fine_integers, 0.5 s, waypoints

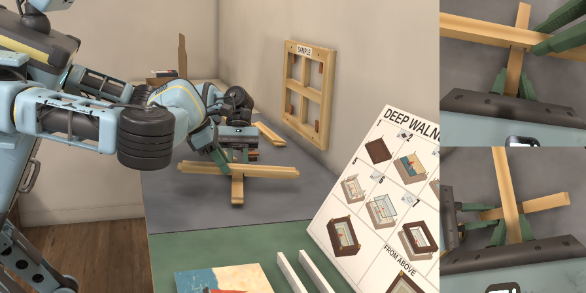R 547 -140 59, 52 -2 -85, -22 -97 -12, 27. L 593 -85 22, -16 -61 -78, -97 25 0, 27. Base. Camera 308 -1204 459, 20 93 -30, 98 -20 1
54699,-13962,5925,-29507,3866,-8376,2696,59282,-8499,2158,15668,-20140,5481,2685,0,0,0

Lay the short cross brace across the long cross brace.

54465,-14628,5070,-29716,3944,-8402,1384,59288,-8489,1932,15595,-20087,5617,1507,-1,-3,0
